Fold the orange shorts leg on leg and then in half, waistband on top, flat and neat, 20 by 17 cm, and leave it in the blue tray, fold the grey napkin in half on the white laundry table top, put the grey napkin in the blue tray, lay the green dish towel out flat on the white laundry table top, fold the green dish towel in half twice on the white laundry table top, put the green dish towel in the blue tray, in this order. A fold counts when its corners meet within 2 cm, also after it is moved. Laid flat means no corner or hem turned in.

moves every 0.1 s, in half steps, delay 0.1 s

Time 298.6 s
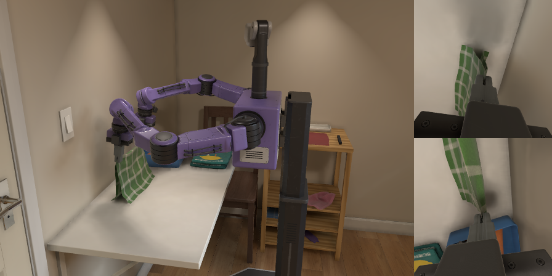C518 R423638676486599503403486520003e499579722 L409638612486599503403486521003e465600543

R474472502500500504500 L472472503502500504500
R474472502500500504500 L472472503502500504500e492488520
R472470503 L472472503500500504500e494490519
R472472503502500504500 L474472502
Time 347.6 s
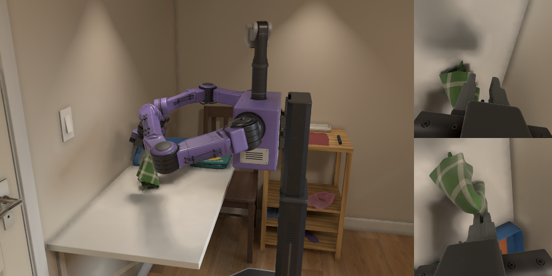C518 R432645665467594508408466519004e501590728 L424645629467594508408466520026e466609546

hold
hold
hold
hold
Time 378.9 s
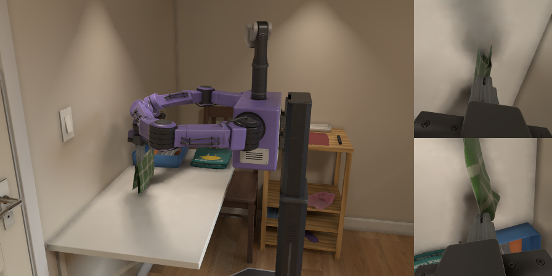C518 R436644664492600503402491520002e498593724 L428644628491600502403491521003e464591549

hold
hold
hold
hold
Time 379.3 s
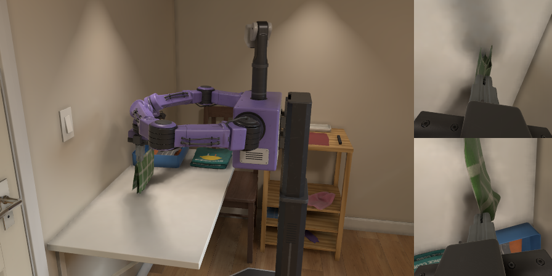C518 R436644664492600503402491520002e498593724 L428644628491600502403491521003e464591549

hold
hold
hold
hold
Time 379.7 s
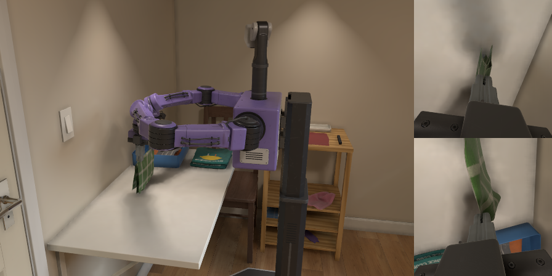C518 R436644664492600503402491520002e498593724 L428644628491600502403491521003e464591549

hold
hold
hold
R535494493499500494500 L535494493499500494500
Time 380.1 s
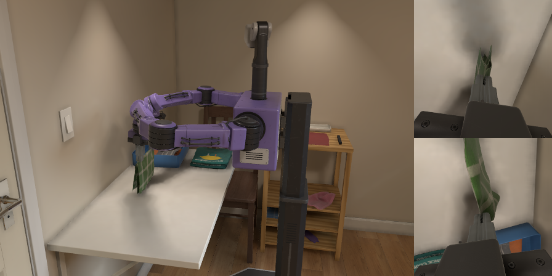C518 R436644664492600503402491520002e498593724 L428644628491600502403491521003e464591549

R570488488497500486500 L569490489497500486500
R598484485494500480500e519478528 L598484485496500480500
R606482483495500478500e518482526 L608482482495500478500
R607482484495500478500e520480526 L608482482495500478500
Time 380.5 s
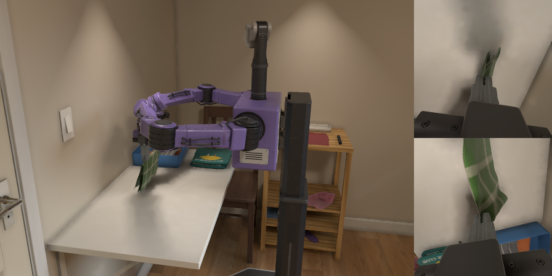C518 R442643663496600502402495520002e500590726 L434643627496600501402496521003e464590546

R606484483497500477500e518480522 L606484483495500478500
R606484483496500475500e517484520 L606486483494500476500
R606484483496500475500 L605484481494500476500
R599488482495500478500 L599488482495500478500
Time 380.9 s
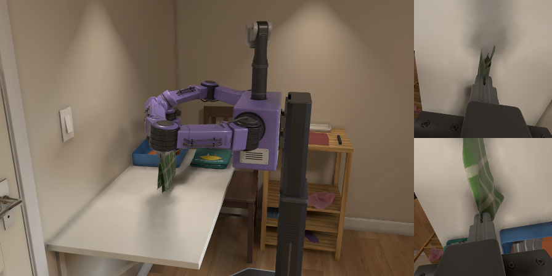C518 R463640659509600498403510520002e503587731 L455640623509600498403510521002e466589542

R590494482496500480500 L590494482496500480500
R584498483496500480500e510498511 L583500481496500480500e501520486
R579500483496500480500 L581502482496500480500
R579502483497500481500 L579502483496500480500
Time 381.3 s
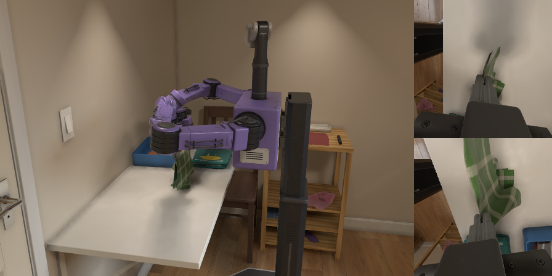C518 R478639656521598496404522520002e505585733 L470639620521598496404521520002e467591539

R579502483495500482500 L579500483495500482500
R581502482495500482500e506506508 L579500483495500482500
R577500482495500482500e504512507 L577502482495500482500
R561502486496500484500 L561504486496500484500
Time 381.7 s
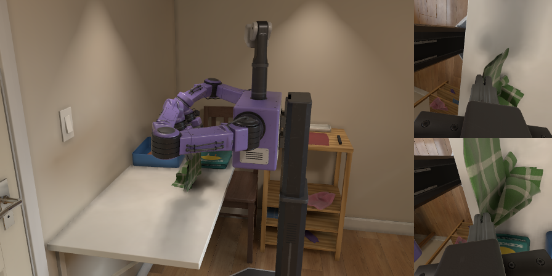C518 R492639654531595494407532519002e507585735 L484639617531595493407532520002e467594537

R541504492498500488500 L542506489498500488500
R529508494499500489500 L529508494497500490500
R522508495498500492500 L524508494498500492500
R522508495498500492500 L522508495498500492500
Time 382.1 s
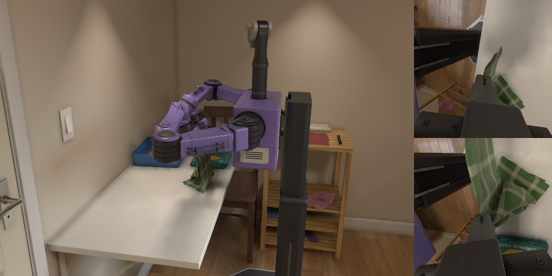C518 R501640652539592492410539519002e507587735 L493640615539592492410539519002e468597536

R522506495498500492500 L522506495498500492500
R516504496 L516504496499500494500
hold
hold
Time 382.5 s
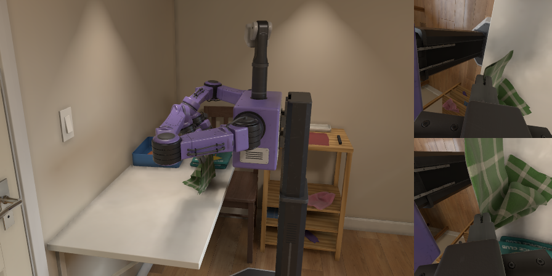C518 R504641651542590491412543518002e507588735 L496641615542590491412543519002e468598536

hold
hold
hold
hold
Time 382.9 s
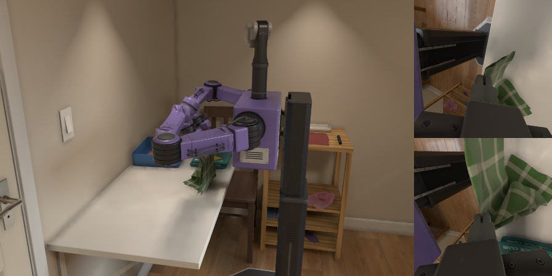C518 R504641651543590491412544518002e507588735 L497641614543590491412544519002e468599536

hold
hold
hold
hold
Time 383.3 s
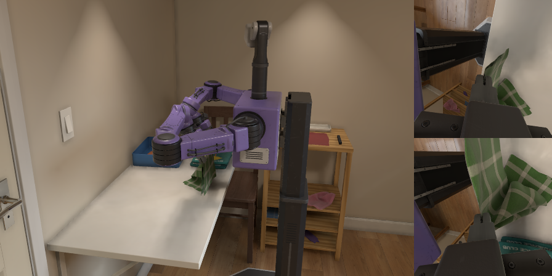C518 R504641651543590491412544518002e507588735 L497641614543590491412544519002e468599536

hold
hold
hold
hold
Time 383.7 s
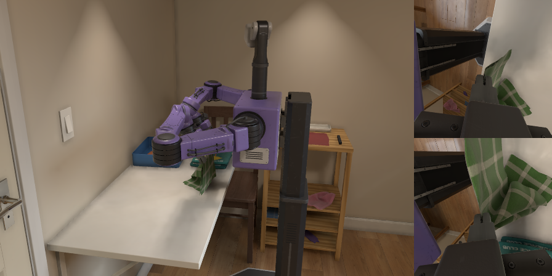C518 R504641651543590491412544518002e507588735 L497641614543590491412544519002e468599536

hold
hold
hold
R476486506502500508500 L476486506502500508500
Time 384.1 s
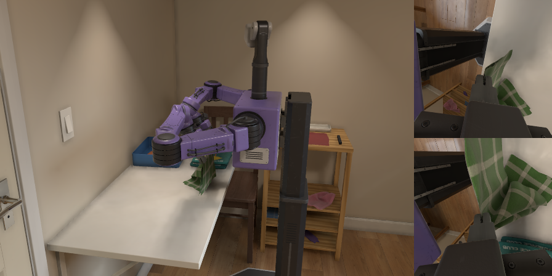C518 R504641651543590491412544518002e507588735 L497641614543590491412544519002e468599536

R452472512503502514500 L452472512503500514500
R431460516504502520500e503470496 L431460516504500520500e496464509
R427456516505500522500e502470495 L427456516505500522500e496464509
R425456517506500524500e501472493 L425456517506500524500
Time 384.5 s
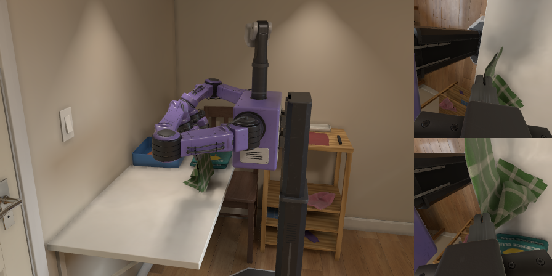C518 R498637652537593492409538520002e507585735 L490637616537593492410538519002e467595537

R425456517506500524500e500472491 L425454517506502524500
R427456516506500524500 L425456517506502524500
R430458517506500524518 L427456516505500522500
R442468515504500520500 L434462512504488520500
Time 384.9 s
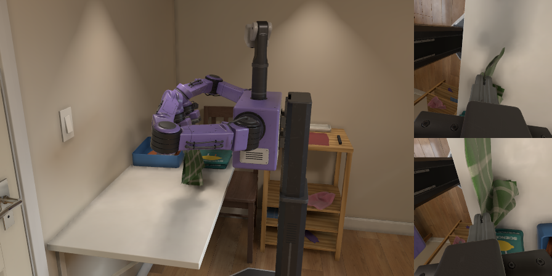C518 R485630655524597495405525521002e507580734 L478630619524597495405525521002e467588539

R456480516504500516526 L443468507500476518500
R467488515503500514500 L451474505499466514500
R470492516504500512500 L454478504499462512500
R457496518503500510500e498508501 L454478504499462512500
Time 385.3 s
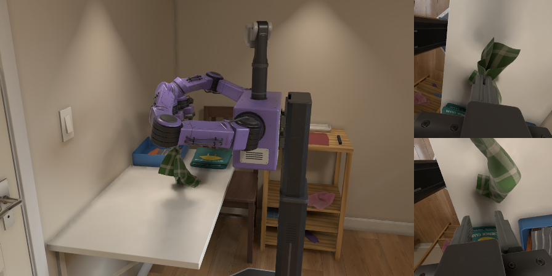C518 R477625658514599497403514521040e508577733 L467624621514599498402514511002e467584539

R441500522503500510500e491516496 L453476505500462513500
R428504522503500510500 L453476505499462512500
R424504524503500510500 L453476505499462512500
R423504525500500509500 L454478504499462512500
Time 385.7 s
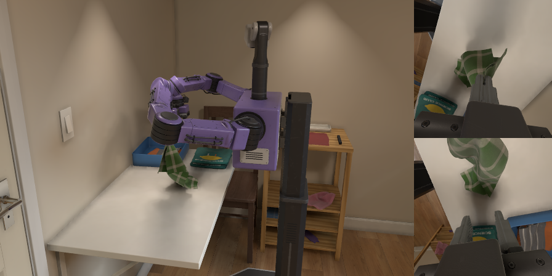C518 R468625661508600499403508521040e507579733 L459620621507600500401507488003e468582540

R423504525500500509500 L454476502498462513500
R423504525501500511500e487514489 L458478502498460510500
R428504522503500510500e486514487 L461478503498460505500
R450502517e487516489 L465482503501458502500
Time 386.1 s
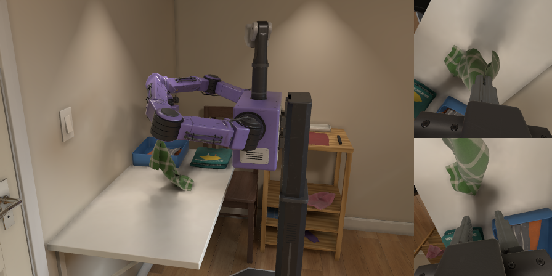C518 R455626665503600500402503521040e505580731 L451616622501600500406501466003e468579542

Re495506496 L467482502501458502500
R492500502 L467482502501456502500
L469480501500458500500
L469480501500458500500
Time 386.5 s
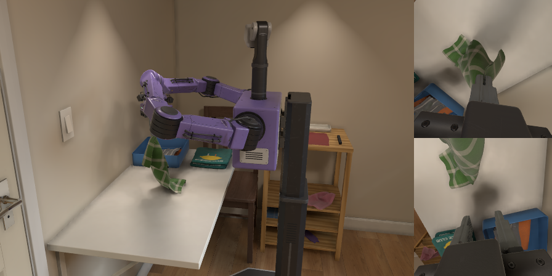C518 R448626667500600501402500521040e503582729 L445613622500600500417500444003e467578543

L467482502500458500500
L467482502501456502500
L467482502501458502500
L467480502500458500500
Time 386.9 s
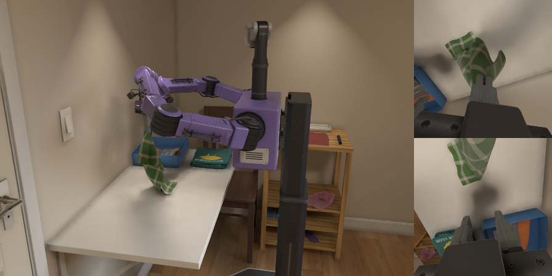C518 R448626667500600501402500521040e503582729 L440610622500600500434500425003e467577546

L467480502500458500500
L467482502500456500500
L468482503500458500500
L467482502500458500500
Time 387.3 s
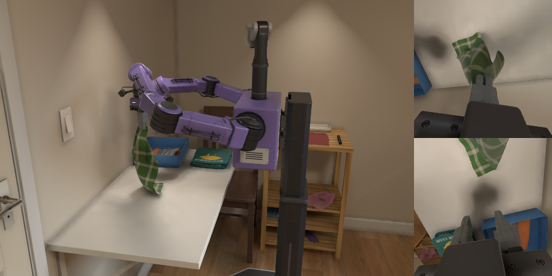C518 R448626667500600501402500521040e503582729 L434607623500600500455500411003e466575549

L470482502498460501500e496498522
L478488500499470503500e497500515
L489494501
hold
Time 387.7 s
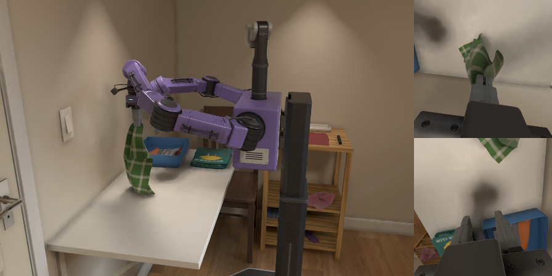C518 R448626667500600501402500521040e503582729 L429604623500600500477500403003e466575552

L500498500500500500500
hold
hold
hold
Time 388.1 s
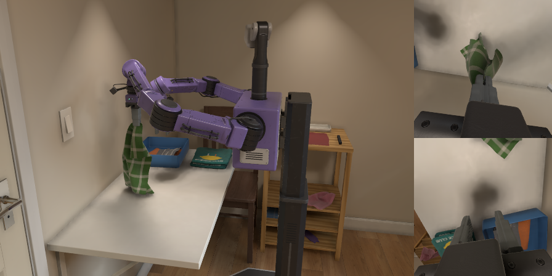C518 R448626667500600501402500521040e503582729 L428603623499600500479500402003e466574552

hold
hold
hold
hold
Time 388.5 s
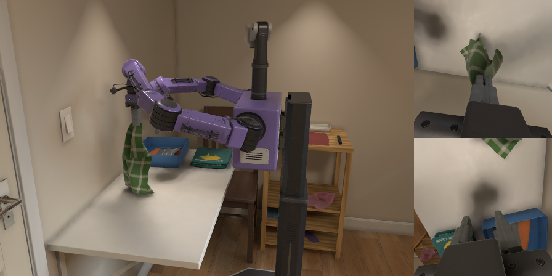C518 R448626667500600501402500521040e503582729 L428603623499600500478500402003e466574553

hold
hold
hold
hold
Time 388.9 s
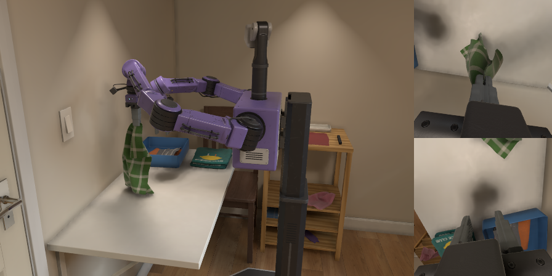C518 R448626667500600501402500521040e503582729 L428603623499600500478500402003e466574553

hold
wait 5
R495504498500496500500 L500522479500506500500
R488510495500490500503 L500546457500514500500
R482516491500484500500 L499566437500520500500
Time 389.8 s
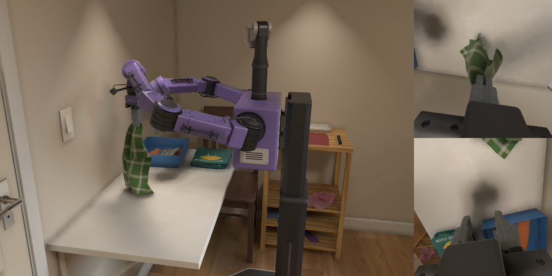C518 R448626667500600501402500520042e503582729 L428605622499600500477500403003e466575552

R481518490500482500500 L498570431502522499500
R481518490500482500500 L499570433499522498500
R481518494500482500500 L500568435499522498500
R481518494500482500500 L500568436500522500500
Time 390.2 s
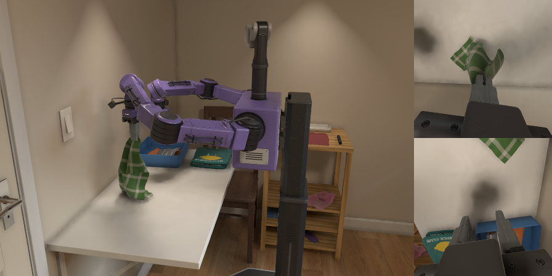C518 R444629666500600501400500510043e501584727 L428617610500600500464500407003e467582540

R480518492500482500503 L500568435500522500500
R479516491501482502500e488524486 L500570435500522500500
R479518491501482502500 L500570435500522500500
R476528485500482500500 L500568435500522500500
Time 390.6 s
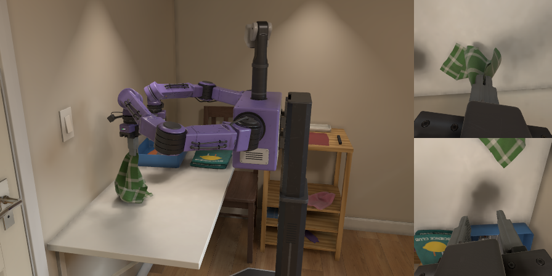C518 R441632664500600501400500499046e499587725 L428629599500600500452500412003e471587530

R472538481498482501500 L500568435500522500500
R471544475498480501500 L500568435500522500500
R468548474500480500500 L500570435500522500500e533532455
R467546472500480500500 L500570435500522500500
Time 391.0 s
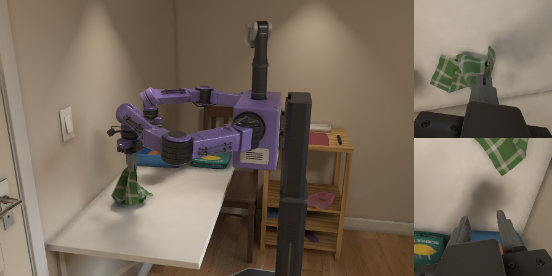C518 R436639661500600500401500488046e496592720 L427641588500600501442500419003e477592522

R467548472501480502500 L500566435498522501520
R468546474501478502500e487538462 L501550441498522501500
R468546474499478503500 L504532448498524501539
R468546474498480501500 L504518452500524500500
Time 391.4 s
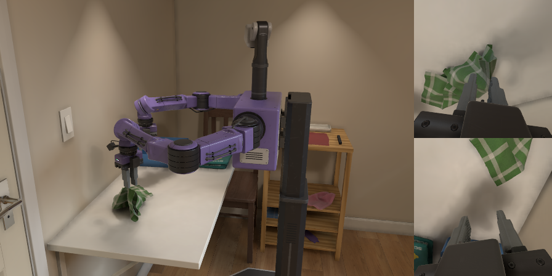C518 R431647656500600501403500476046e493597713 L427651578500600500431500427037e483597515

R469548471498480501500 L506510456500524500500
R469548471500480500500 L511490469500526500500
R469548471501480502500 L518466484500530500500
R468546474501480502500 L522448495500532500500
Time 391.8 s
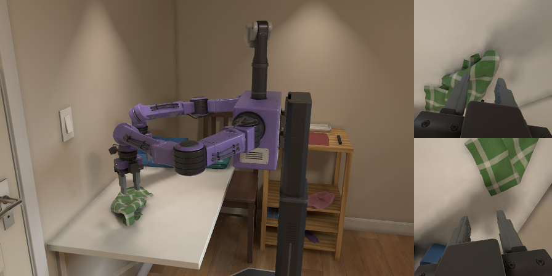C518 R425655652500600500407500464046e491603705 L429652571499600500421500438044e487596511

R468546474499480503500e491524444 L525442500499532498500
R466546475498480501500e494526437 L526442502499532498500
R468544474498480501500 L525444500499532498500
R476532481501486502500 L518460500500522500500
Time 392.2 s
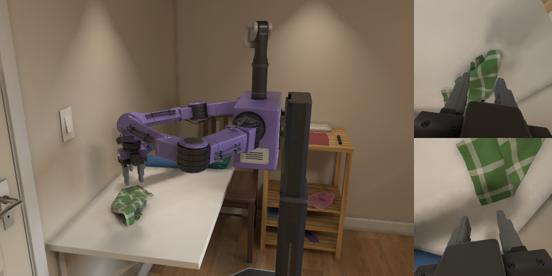C518 R420663647500600500412500453046e489607696 L433642571500600500411500455044e489593509

L509480500500512500500
R496504497501498502500
hold
hold
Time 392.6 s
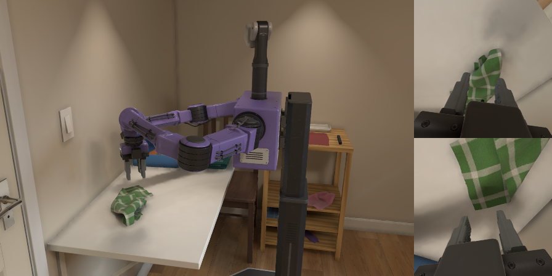C518 R418666645500600501414500449046e489608689 L435639570500600500408500462044e490592508

R499516498500498500500
R499534494500496500500
R498550492500494500500
R495554491
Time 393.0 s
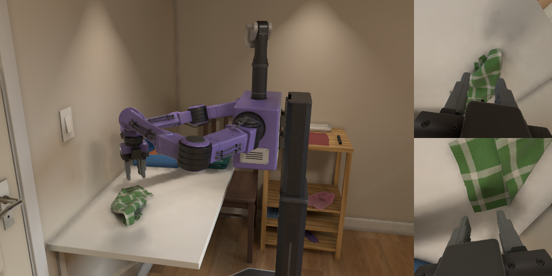C518 R417670645500600501415500448046e489609688 L435639571500600500408500462044e490592508

R497554490500494500500
R497550490
R499540494
R498530496498498501500
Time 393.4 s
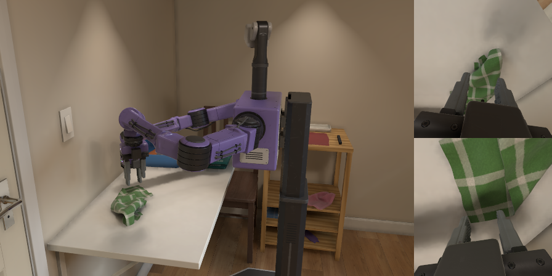C518 R417679643500600501416500445046e490612683 L434639571500600500408500462044e490592508

R500520500
R498518501 L500498500
R500516500
R500516500
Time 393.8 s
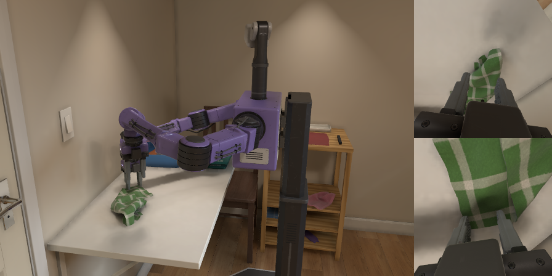C518 R417682643500600500417500445046e490613681 L434639571500600500408500462044e490592508

hold
R500510500
R500510500500500500495
hold
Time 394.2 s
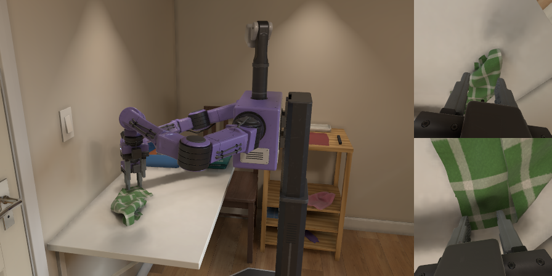C518 R417683643500600500417500445046e490613680 L435638570500600500408500462044e490592508

hold
hold
R500510500500500500496
hold
R500510500500500500495
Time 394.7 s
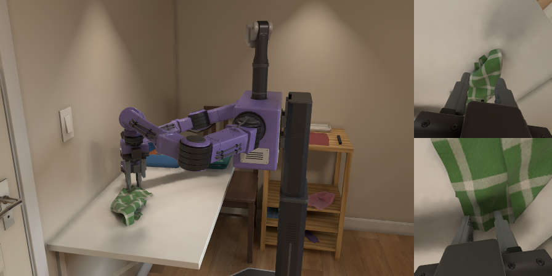C518 R417683643499600500417500445038e490613680 L435638570500600500408500462044e490592508

hold
R500510500500500500496
hold
R500510500500500500495
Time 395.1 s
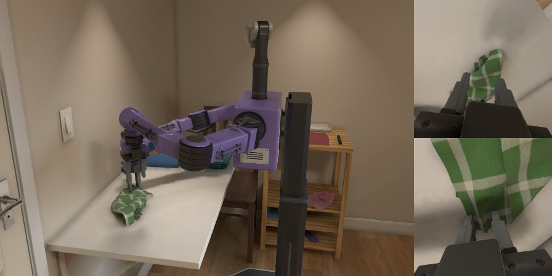C518 R417683643499600501417500444030e490613680 L435638570500600500408500462044e490592508

hold
R500510500500500500496
hold
R500510500500500500495
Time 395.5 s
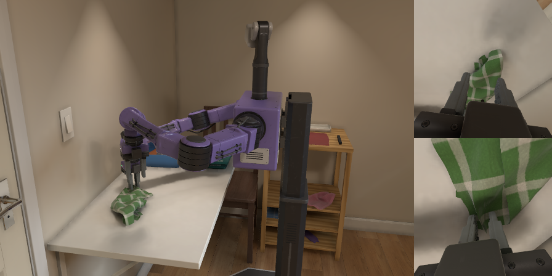C518 R417683643499600501417500444022e490613680 L435638570500600500408500462044e490592508

hold
R500510500499502498496
hold
R500510500500500500493
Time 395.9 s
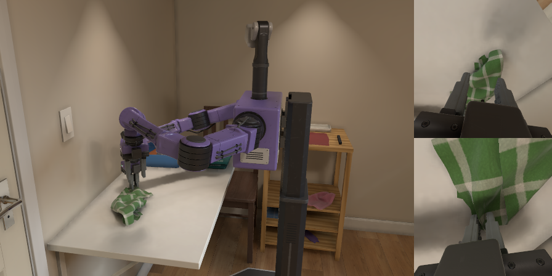C518 R417683643499600501417500444014e490613680 L435638570500600500408500462044e490592508

R500510500500500500493
hold
hold
hold
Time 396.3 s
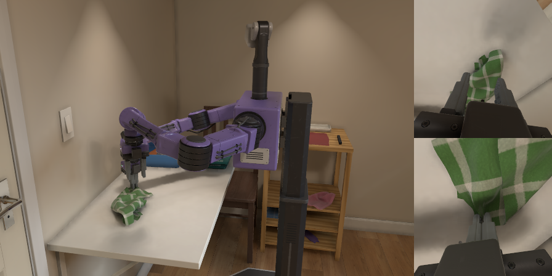C518 R417683643500600501417500444005e490613680 L435638570500600500408500462044e490592508

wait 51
R501490502e500504518 L496502509514506501500
R505468504e499502532 L494502519528510501500
R506448503500500500495e497490542 L493500526540514504500
R509432504498502501500e494480544 L497498529543514504500
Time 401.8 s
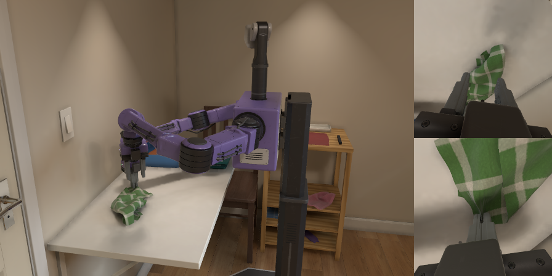C518 R417681643500600500417500445003e490614682 L434639572500600510406503465044e492593507

R514418506499510503500e494468553 L500496530545516504500
R521400509498520505500e494464566 L497496529545516504500
R523390510499526507500e498456569 L495496530545516504500
R526384511499530507500e502452564 L494496528543514504500
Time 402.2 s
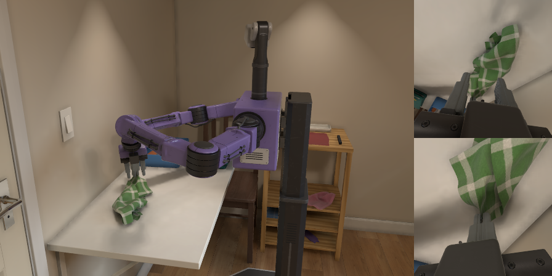C518 R419666644497600500413498450003e489610691 L434638577500594535403509476044e497595504

R526382511499530507500e503446553 L499494528543514504500
R526382511499532507500e504440546 L498494526543516504500
R526382511499532507500e502436538 L498492526545516504500
R526382511499532507500e504434529 L497492524545516504500
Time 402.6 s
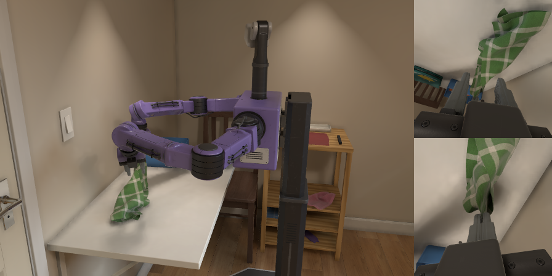C518 R424646646492600500406492466003e490601702 L433637582502582557401511487044e500596502

R526382511499530507500 L498492526543514504500
R526382511499530507500 L498492526543514504500
R526380511499530507500e514422518 L500492525543516504500
R524380512499532507500e515424510 L499490523543516504500
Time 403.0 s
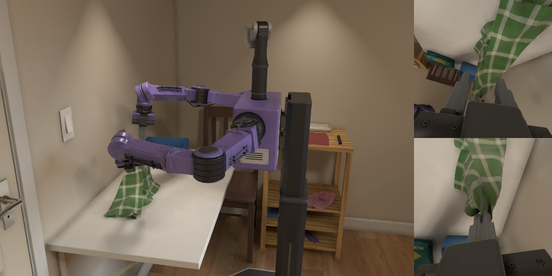C518 R428626648487599502402488483003e491589707 L433636586506565576401511499044e501598501

R524382512499532507500 L499492523543516504500
R524384512499530507500 L499490523545514504500
R523386508498524510500 L498490522545514504500
R517386507499520512500e526432498 L498490522545514504500
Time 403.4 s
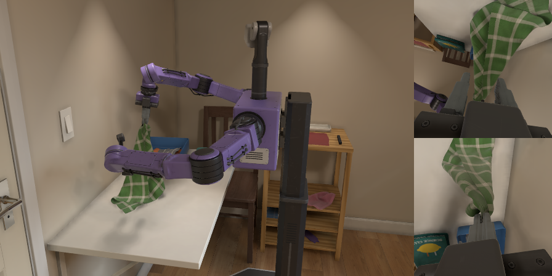C518 R432606650483598504401483501003e494576709 L432634590513544589401507510044e500599502

R514388506500516513500e524442494 L500490521543516504500
R512390505500514513500 L499490519540514504500
R512390505499514516500 L499492512529510503500
R514390504499514516500
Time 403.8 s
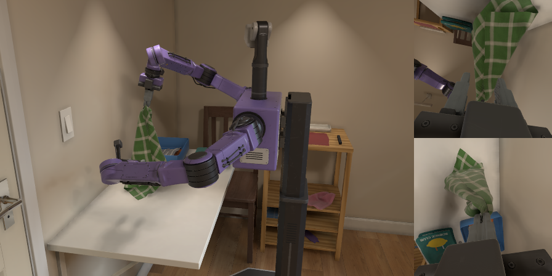C518 R435587651476597506404475511003e498564708 L432633594520521596402501520044e496603505

R514390506499514516500e529444482
R514396504499514514500
R508428503 L501500502
R503462501
